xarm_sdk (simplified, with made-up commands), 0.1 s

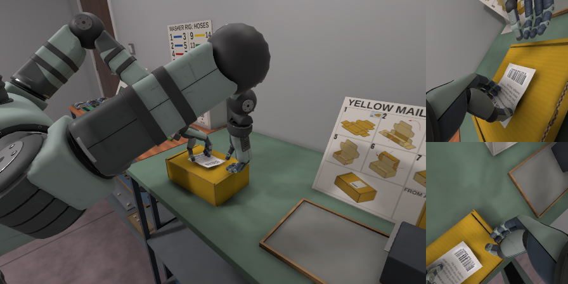R 516 -110 968, -4 70 -71, 3 -71 -70, 13, tips 13 26 105, 18 52 105, 3 52 105, -11 53 102. L 508 27 942, 1 -1 -100, -96 27 -2, 41, tips 13 -13 105, 18 -67 106, 3 -65 105, -11 -66 102. Base. Camera 71 -545 1317, 60 69 -41, 73 -68 -6
right.set_servo_cartesian([516.0, -109.7, 968.2, -135.4, 0.2, 2.6])
right.set_gripper_position(137)
right.move_thumb(12.8, 26.4, 104.8)
right.move_index(17.6, 51.9, 105.5)
right.move_middle(3.2, 52.0, 105.0)
right.move_ring(-11.0, 53.2, 102.3)
left.set_servo_cartesian([508.4, 27.1, 941.5, -179.0, -0.4, -105.6])
left.set_gripper_position(429)
left.move_thumb(12.7, -12.7, 104.6)
left.move_index(17.8, -67.5, 105.6)
left.move_middle(3.4, -64.5, 105.1)
left.move_ring(-10.9, -66.2, 102.0)
base.move(0.0, 0.0, 0.0)

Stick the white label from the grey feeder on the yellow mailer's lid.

right.set_servo_cartesian([516.0, -149.8, 985.8, -139.1, -0.3, 7.1])
right.set_gripper_position(138)
right.move_index(17.6, 52.1, 105.5)
right.move_middle(3.2, 51.8, 104.9)
left.set_servo_cartesian([506.8, 28.1, 935.7, -180.0, -0.3, -105.6])
left.set_gripper_position(423)
left.move_thumb(12.9, -13.5, 104.7)
left.move_index(17.6, -64.5, 105.5)
left.move_middle(3.2, -66.1, 105.8)
left.move_ring(-10.9, -66.0, 102.0)
